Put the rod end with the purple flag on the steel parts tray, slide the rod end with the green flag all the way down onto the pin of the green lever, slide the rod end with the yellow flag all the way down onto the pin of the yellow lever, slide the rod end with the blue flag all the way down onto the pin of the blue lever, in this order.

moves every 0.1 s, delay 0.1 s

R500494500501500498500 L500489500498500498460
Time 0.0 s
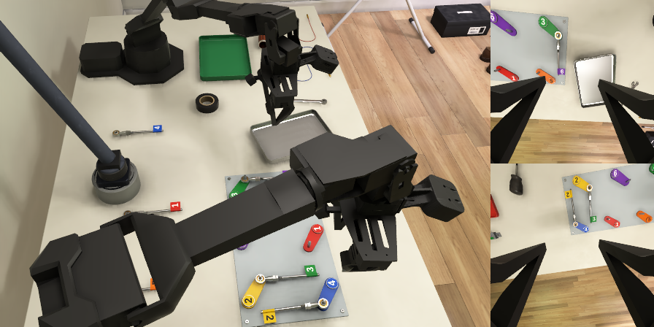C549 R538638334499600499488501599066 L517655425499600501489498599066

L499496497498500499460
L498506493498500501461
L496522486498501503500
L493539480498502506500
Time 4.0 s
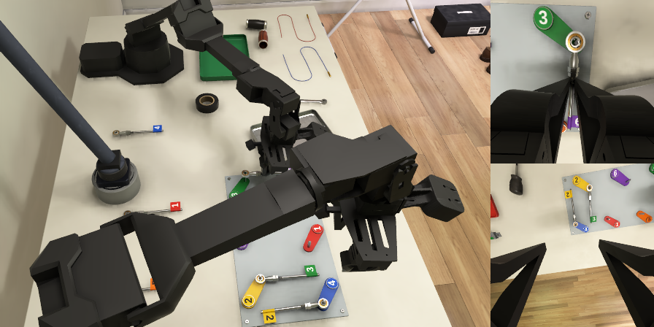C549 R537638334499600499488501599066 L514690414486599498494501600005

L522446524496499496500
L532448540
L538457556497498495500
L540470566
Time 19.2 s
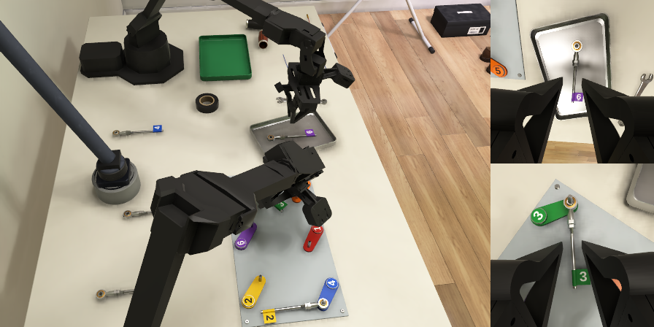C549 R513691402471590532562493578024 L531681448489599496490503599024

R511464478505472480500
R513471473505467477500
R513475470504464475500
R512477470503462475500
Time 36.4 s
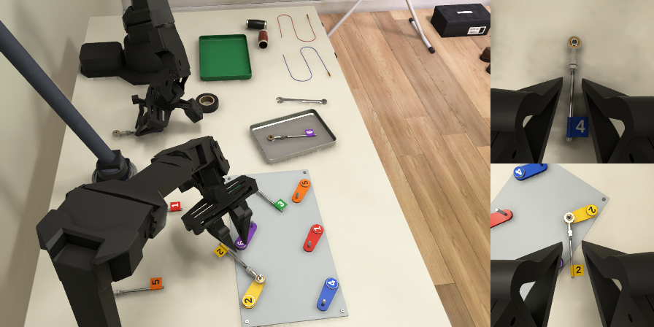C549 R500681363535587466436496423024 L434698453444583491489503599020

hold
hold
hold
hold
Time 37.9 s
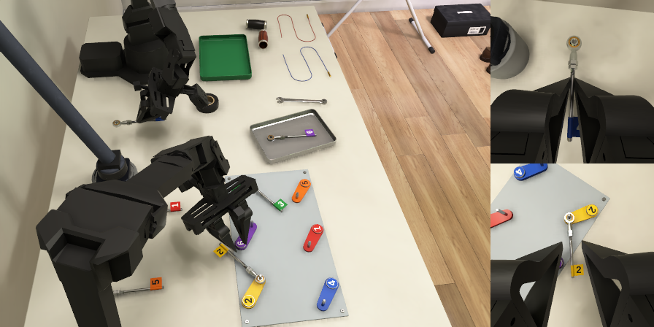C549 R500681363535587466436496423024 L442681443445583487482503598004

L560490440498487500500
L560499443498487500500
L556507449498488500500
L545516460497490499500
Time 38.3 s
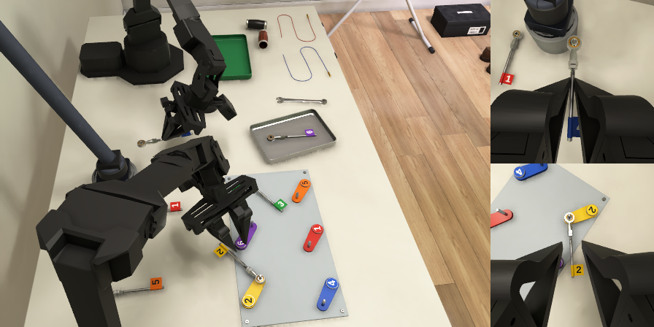C549 R500681363535587466436496423024 L461681426447582479468503595004

L532521471
L518520482497496499500
L508515490498498500500
L503507494
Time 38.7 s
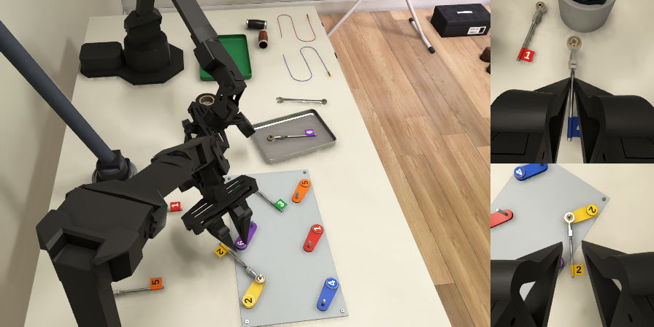C549 R500681363535587466436496423024 L468690420448582476463503593004

hold
hold
hold
L501501496
L500507496498500499500
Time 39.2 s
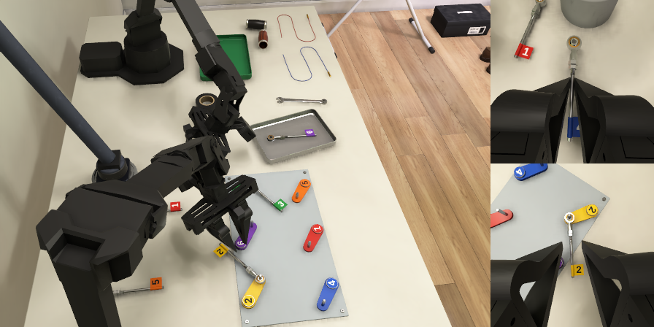C549 R500681363535587466436496423024 L468691420448582476463503593004

L499513496
L498516497
L497513497
L498509497
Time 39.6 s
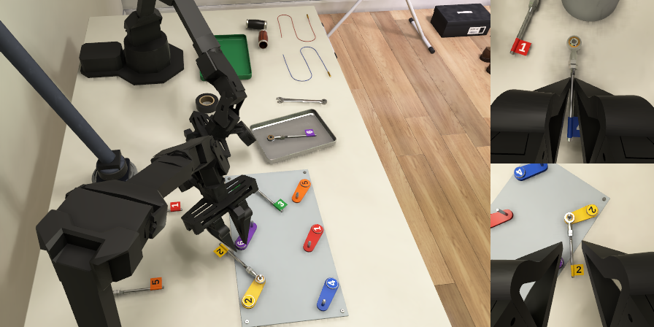C549 R500681363535587466436496423024 L468696419449582476463504593004

hold
L499500497499500500500
hold
hold
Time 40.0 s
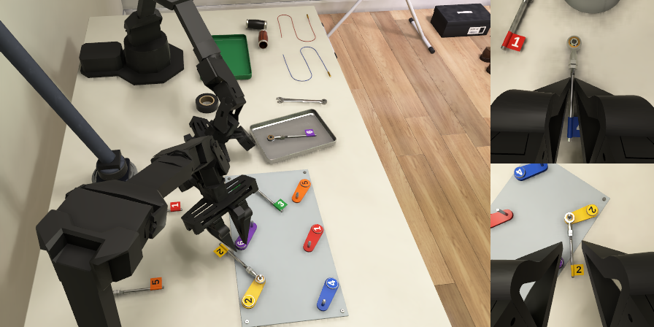C549 R500681363535587466436496423024 L468698419449582476463504593004

L499496497499500500519
hold
hold
hold
hold
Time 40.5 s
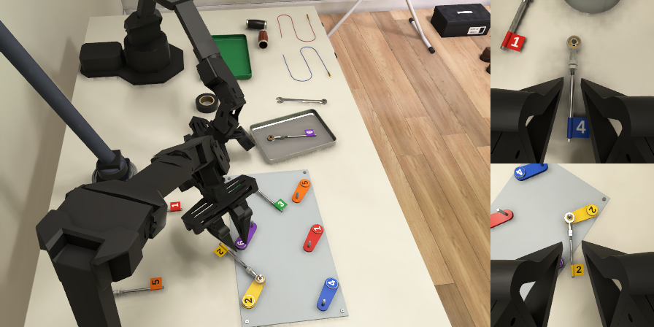C549 R500681363535587466436496423024 L468698419449582476463504593023

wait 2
L500484496498500498500
L501472495497500498500
L503458494
R501492504503501499500 L506445494495500497500
R500492508504506499500 L514442496495498497500
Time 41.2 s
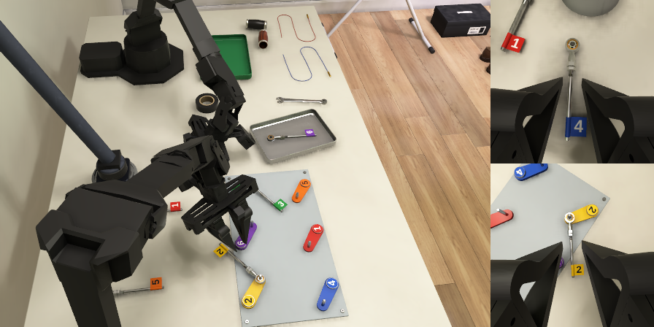C549 R500681363535587466436496423024 L468694419448582477462503593023

R497492515506512499500 L524447501495495497500
R493489527509522499500 L540457510496490497500
R489487537511531499500 L555467518496486497500
R485484546513538500500 L565475526496483497500
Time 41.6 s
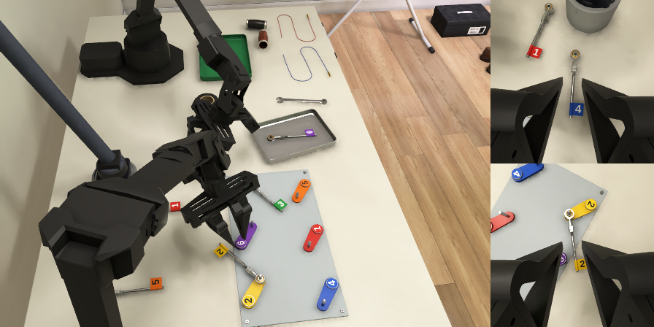C549 R498680367531589466424501435024 L474683421450582473457504590023

R482484551513541501500 L570478532496481497500
R480487554512542502500 L570480537497480497500
R478490555511543503500 L568482541497480497500
R477493555509544504500 L565484544498481497500
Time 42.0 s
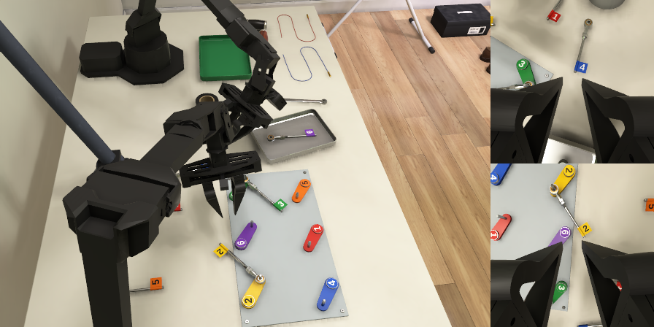C549 R493677382514593467403507478024 L496681433458583463439504579023

R475494555507544505500 L562484547498481497500
R474495555505544505500 L558484548498482497500
R472496554503544506500 L552483547498483497500
R470498553501543507500 L542483539498486496500
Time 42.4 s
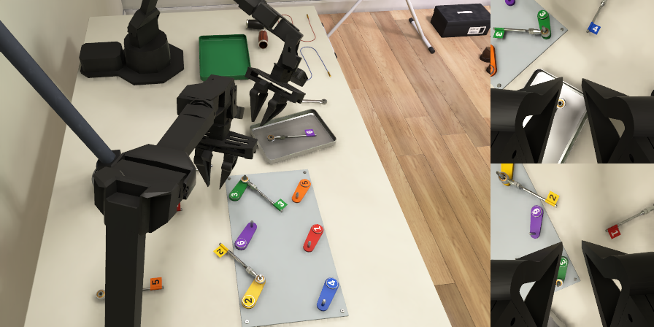C549 R485677399494595470405503530024 L514681449466583455424504565023

R469500552500543509500 L531483528498490496500
R470506549497541510500 L519483515498494496500
R472512545496539510500 L511483505
R476519537496531509500
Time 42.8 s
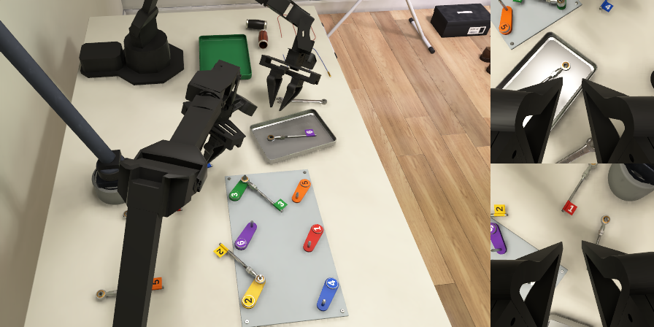C549 R475680414472593476431498573024 L522681459471583451417504555023

R481521528497523507500
R487519517499513505500
R492515508500506503500
R496507503501501501500
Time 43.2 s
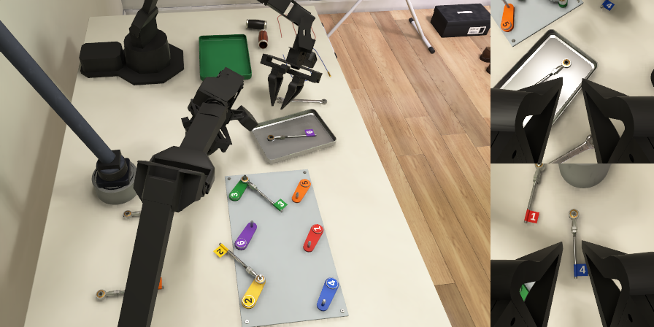C549 R470689421460589479452499588024 L523681459472583451417504555023

R498502501
hold
hold
R500502501
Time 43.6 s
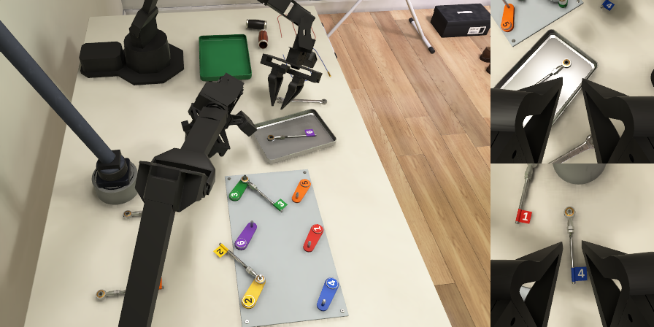C549 R469691421459589479453499588024 L523681459472583451417504555023

R502507500
R503514499
R504518499
R504517499501500500500
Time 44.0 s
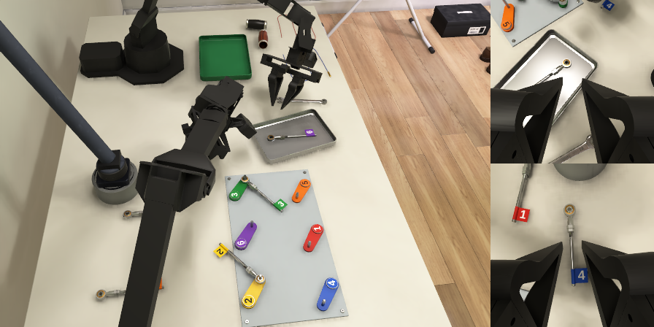C549 R469694421459589479452499588024 L523681459472583451417504555023

R503513500
hold
R501501501
hold
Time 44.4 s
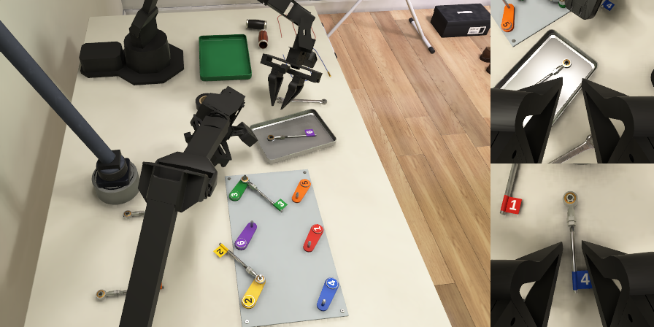C549 R470699421459589479452499588024 L523681459472583451417504555023

R501497501501500500476
hold
hold
hold
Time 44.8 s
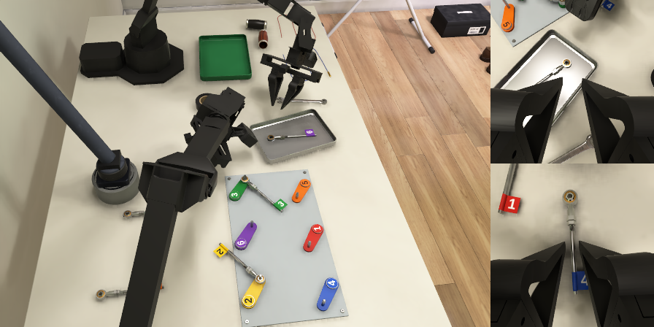C549 R470699421459589479452499588008 L523681459472583451417504555023

hold
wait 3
R501483505503500500500
R502469508505500499500
R502456508
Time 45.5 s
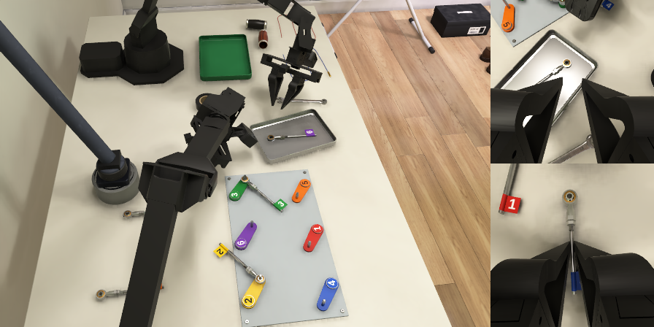C549 R470699420459588478452499588005 L523681459472583451417504555023

R504446506506500498500
R512441498508495497500
R523441489510489494500
R541446479513480491500
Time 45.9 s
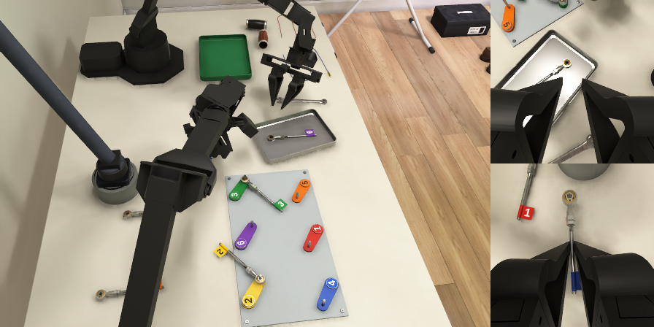C549 R472688420462590479447498585005 L523681459472583451417504555023

R555454469513473488500
R563461461512467487500
R566467455511464486500
R563473450508462486500
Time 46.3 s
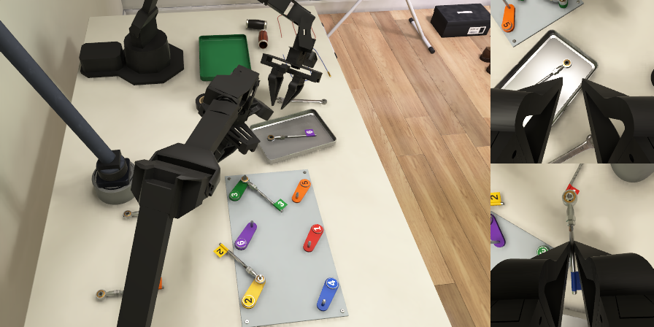C549 R490680408479595478420496560005 L523681459472583451417504555023

R560478446505460487500
R555482443502459488500
R551484442500459489500
R546485442497459490500
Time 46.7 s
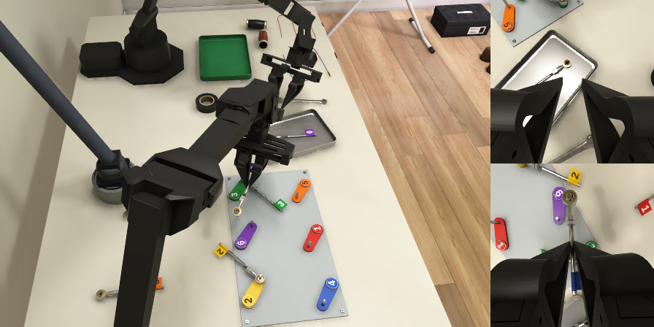C549 R508678391500597475401505516005 L523681459472583451417504555023

R541487443495459491500
R536489444493459493500
R532491445491459494500
R528494445489460495500
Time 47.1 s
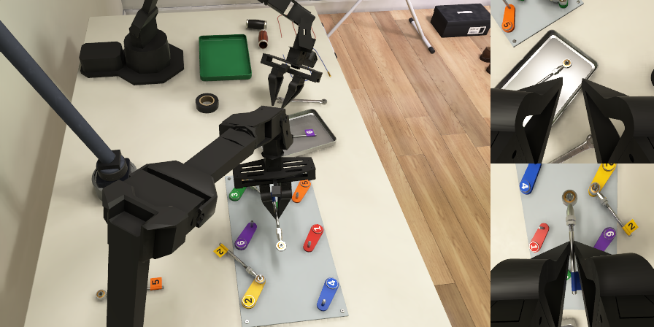C549 R521678372519594471406509468005 L523681459472583451417504555023

R524498447488460496500
R520503452488464497500
R516508459489469498500
R511513471492478499500
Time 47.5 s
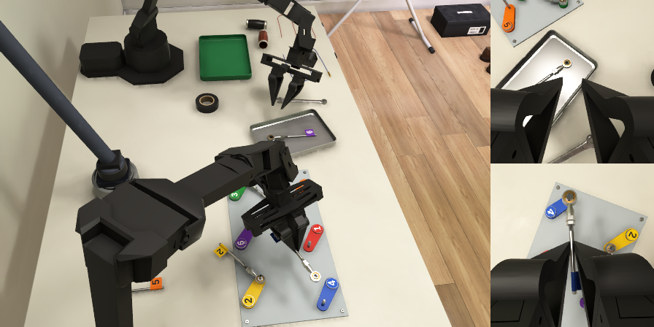C549 R528682355534588468430500428005 L523681459472583451417504555023

R507517483495485499500
R504514492498493499500
R503510497
R502506498
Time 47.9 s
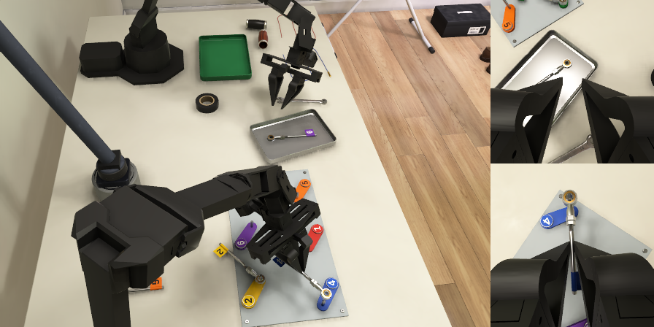C549 R529686352537587468437498422005 L523681459472583451417504555023

R502503499
hold
hold
R501501500500500499508
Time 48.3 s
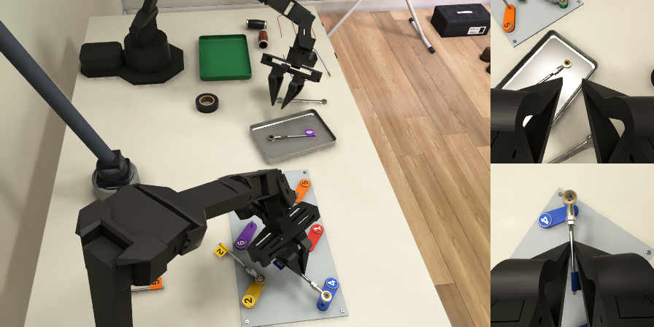C549 R529688352537587468437498422005 L523681459472583451417504555023

R500503499
R500504499
R500504500
R500504501501499499500
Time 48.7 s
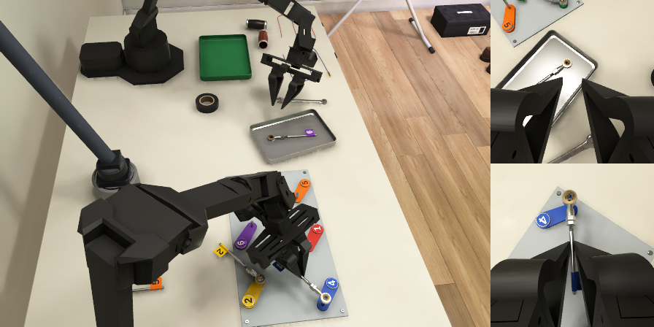C549 R529689352537587467437498423005 L523681459472583451417504555023

R501503501
R502501500
R503500499
R503498501
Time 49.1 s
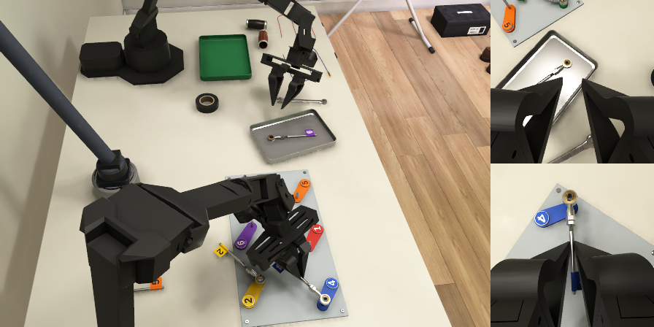C549 R529690352537587468437498422005 L523681459472583451417504555023

R502497504501501499500
R501496505
R501496506
R501498503501500499500
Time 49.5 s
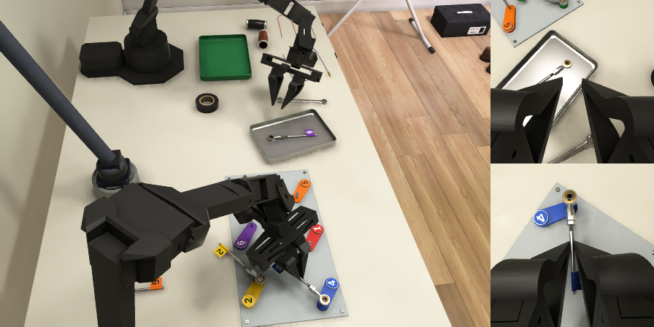C549 R529691352537587468437498423005 L523681459472583451417504555023

R502500500500499499500
R503500498
R504500497
R503498500501500499500
R503496503
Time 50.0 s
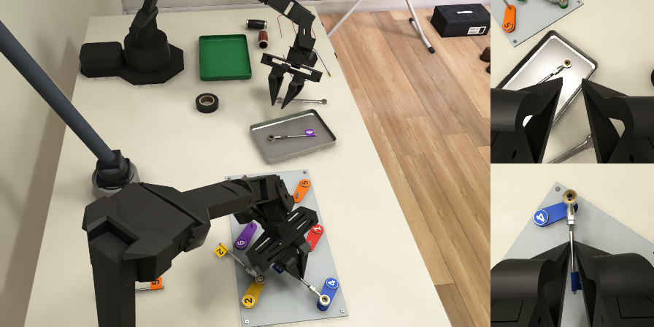C549 R529691352537587468437498422005 L523681459472583451417504555023

R501496505
R501497505
R501498503
R502499500501500499500
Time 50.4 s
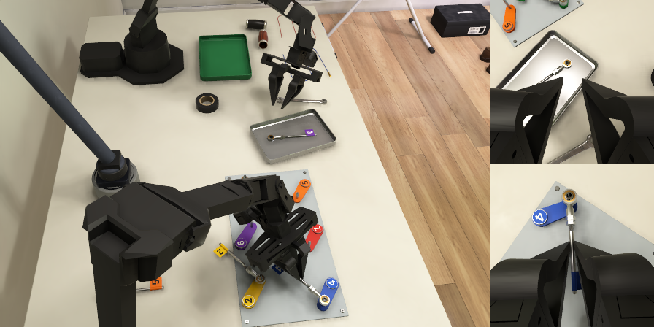C549 R528691352537587467437498422005 L523681459472583451417504555023

R503500498501499499500
R504500497
R504498500501500499500
R503495503
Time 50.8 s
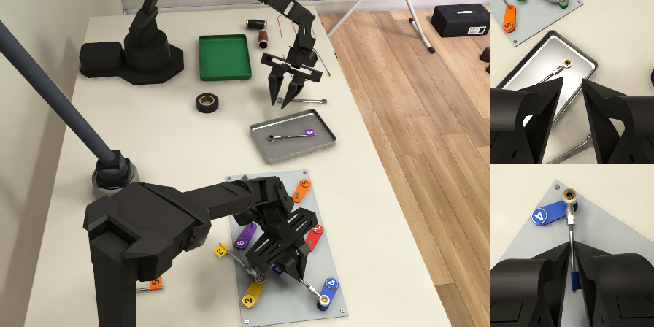C549 R528692352537587468437498422005 L523681459472583451417504555023

R503495504
R503495504501501499500
hold
hold
R502499503501500499490
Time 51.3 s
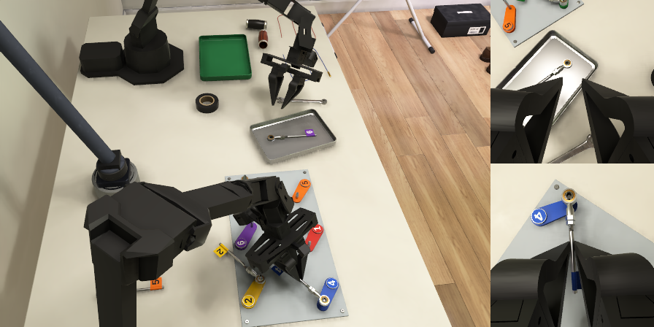C549 R528692352537587468437498422005 L523681459472583451417504555023

R502503501
R501507501
R501509500500499499500
R501508500
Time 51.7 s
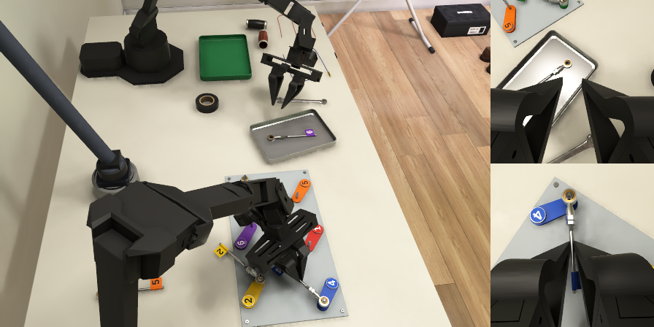C549 R528694352537587468437498422005 L523681459472583451417505555023

R501506500
hold
R501501500
R501500500
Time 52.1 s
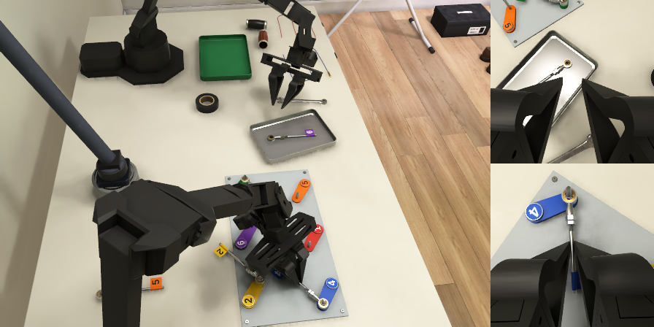C549 R528696352537587468437498422005 L523681459472583451417505555023

hold
R501499500500500499519
hold
R501498501
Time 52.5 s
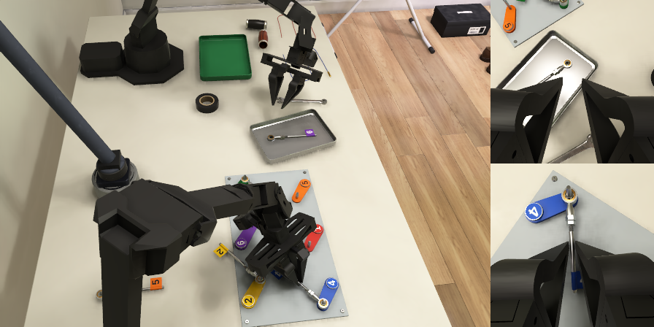C549 R529696352537587468437498422017 L523681459472583451417505555023

R500498501501499499500
R500496502
R502486503502499499500
R504472505503500498500
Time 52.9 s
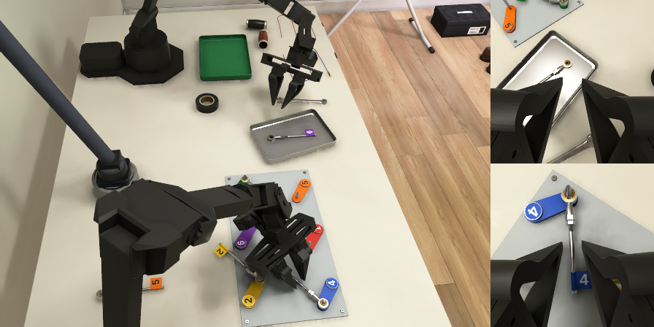C549 R528696352537587468437498422024 L523681459472583451417505555023

R505455505
R506440505504501496500
R505434503
R503434502503502497500
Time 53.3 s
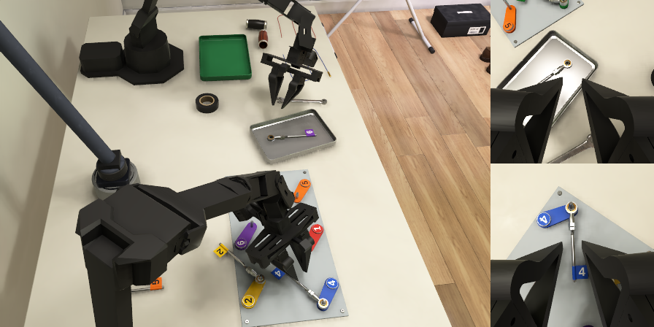C549 R529684352538587468438498422024 L523681459472583451417505555023

R502443502
R501454502
R502468502
R502479503
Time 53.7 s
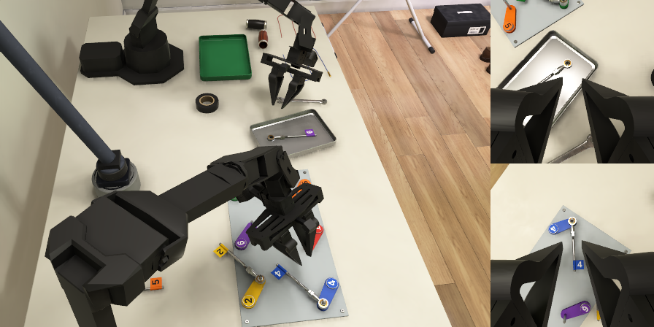C549 R529671351538587467437498423024 L523681459472583451417505555023

hold
hold
hold
hold
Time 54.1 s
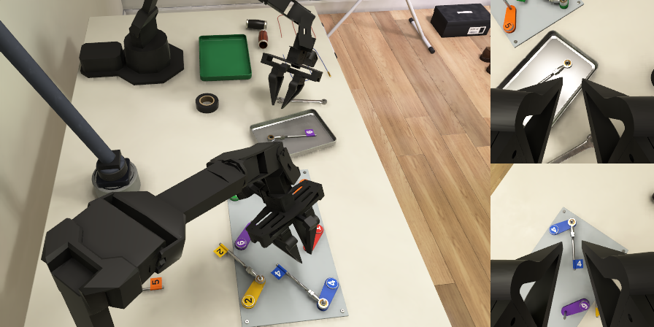C549 R528671351537587467436498423024 L523681459472583451417505555023

hold
hold
hold
hold
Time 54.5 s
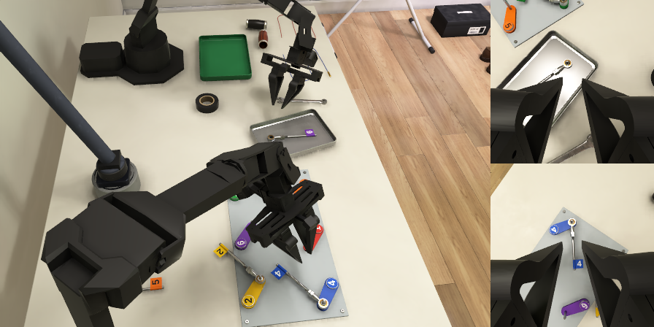C549 R528670351537587467436498423024 L523680459472583451417505555023

hold
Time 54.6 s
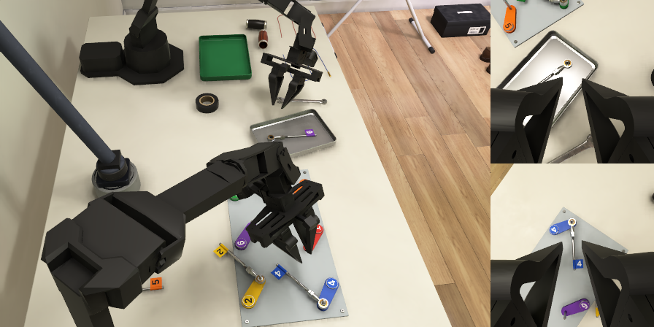C549 R529670351537587467436498423024 L523680459472583451417505555023

hold
hold
hold
hold
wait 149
done
